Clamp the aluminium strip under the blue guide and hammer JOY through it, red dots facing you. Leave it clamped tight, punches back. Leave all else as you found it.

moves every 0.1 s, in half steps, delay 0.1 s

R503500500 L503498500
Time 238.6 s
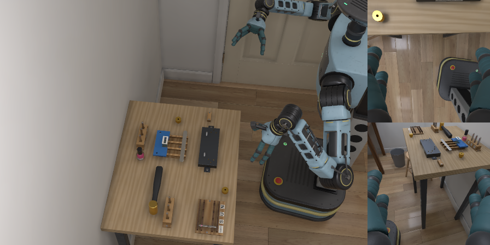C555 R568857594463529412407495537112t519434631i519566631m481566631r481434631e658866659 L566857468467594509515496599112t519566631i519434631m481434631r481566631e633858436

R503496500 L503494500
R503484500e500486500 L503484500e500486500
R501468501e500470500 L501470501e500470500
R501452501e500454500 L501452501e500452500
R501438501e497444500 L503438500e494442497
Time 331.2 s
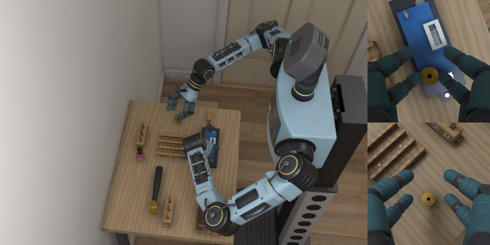C555 R489880522449577461439500579036t519474631i519526631m481530631r481470631e584825578 L519884481525586544586500449035t519526631i519474631m481483629r481520632e526828384

L506500500500506500500
hold
hold
hold
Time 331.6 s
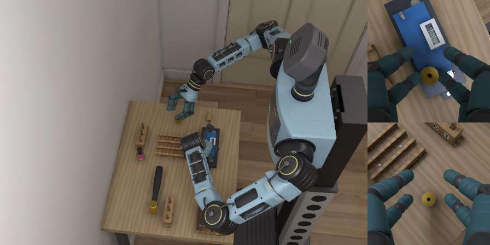C555 R489880522449577461439500579036t519474631i519526631m481530631r481470631e584824578 L519884481527586543584500446035t519526631i519474631m481483629r481520632e526828385

Lm500510496r500489496
Lm500503499r500496499
Lm500499500r500501500
Lt500499500i500502500
L504498499m500501500
L501488498i500501500
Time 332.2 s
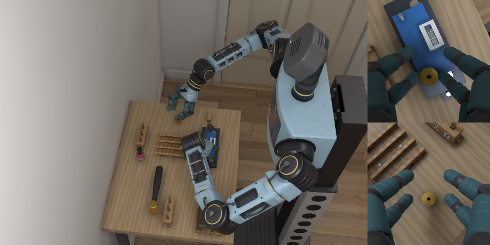C555 R489880523449577461439500579036t519474631i519526631m481530631r481470631e584825578 L520884481527586543584500446034t519526631i519475631m481481629r481521632e526828385

L501476498t500499500
L499466496499506504500m500503499
L496462495499514511500
L491466488498530521500m500498500r500505499
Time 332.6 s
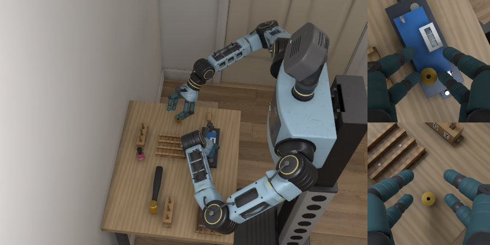C555 R489880523449577461439500579036t519474631i519526631m481530631r481470631e584825578 L520881481527587542583501445033t519525631i519476631m481482629r481521632e525827384

L482474480496544530500m500495501r500504499
L471478471495556535500m500495502r500503499
L463482462494564537500m500496502e475458499
L457486456494568537500
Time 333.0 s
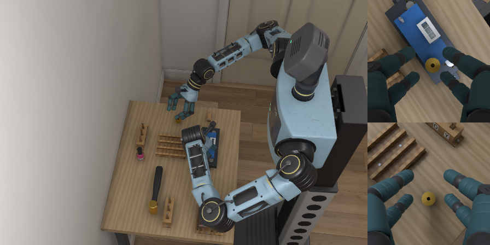C555 R489880523449577461439500579036t519474631i519526631m481530631r481470631e584825578 L516876478521592534566512426032t519524631i519476631m481478630r481524631e521822385

L454488452495570535500r500499500
L451490449496570532500m500499500
L448492446497570528500
L445494444497572528500
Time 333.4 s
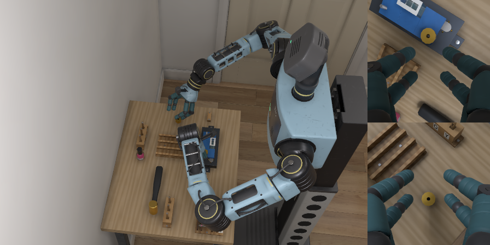C555 R489880523449577461439500579036t519474631i519526631m481530631r481470631e584825578 L508875470514596524529520406032t519524631i519476631m481477631r481524631e519816382

L445496444499572525500
L445496442499574525500
L442498441500574523500
L442500439502574522500
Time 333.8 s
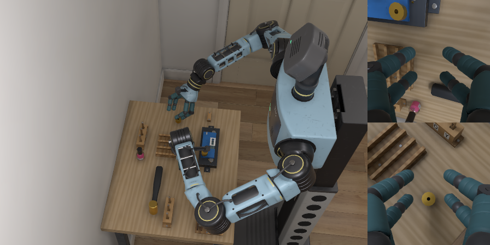C555 R489880523449577461439500579036t519474631i519526631m481530631r481470631e584825578 L498874461509598519485520403032t519524631i519476631m481476631r481524631e519812378

L442500441503574520500e505478472
L442502439505574519500e505476472
L444502441505576519500e507482473
L444506441508576521500e510490475
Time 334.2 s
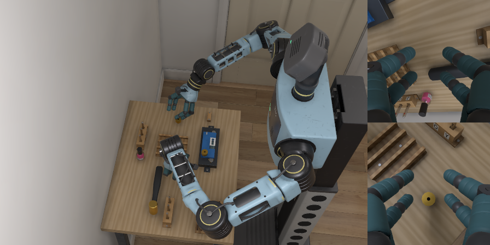C555 R489880523449577461439500579036t519474631i519526631m481530631r481470631e584825578 L488874451506598518445518419032t519524631i519476631m481476631r481524631e520808373

L445506442510576520500e510494476
L445510444512574520500
L448512446514574519500
L451514449516574521500
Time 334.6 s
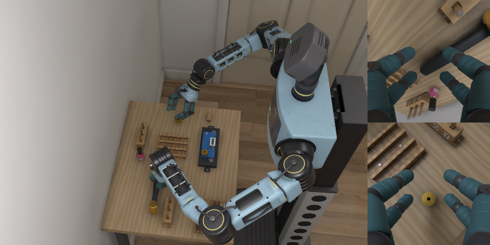C555 R489880522449577461439500579036t519474631i519526631m481530631r481470631e584825578 L479876442504598522414514451032t519524631i519476631m481476631r481524631e522808369

L456518452516572521500
L464522458518568520500
L472524466517560518500
L482522478515546517500
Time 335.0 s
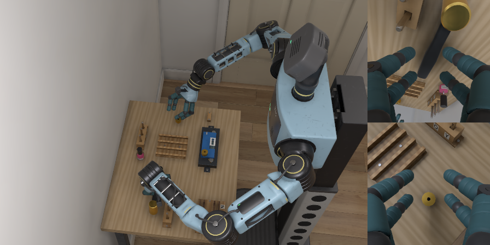C555 R489880522449577461439500579036t519474631i519526631m481530631r481470631e584825578 L471879435504595530401507490032t519524631i519476631m481476631r481524631e524810367

L491518488509532512500
hold
L501504498503508503500
L502500499
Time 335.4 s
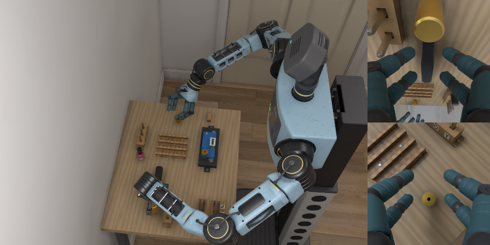C555 R489880522449577461439500579036t519474631i519526631m481530631r481470631e584825578 L469882433504594534400501509032t519524631i519476631m481476631r481524631e525811367

hold
hold
R501512498
R501526498501498502500
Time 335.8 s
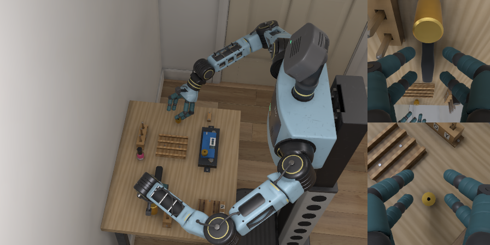C555 R489881522449577461439500579036t519474631i519526631m481530631r481470631e584825578 L469882433504594535400501509032t519524631i519476631m481476631r481524631e525811366

R501544498
R501552498
R501550498
R502544499
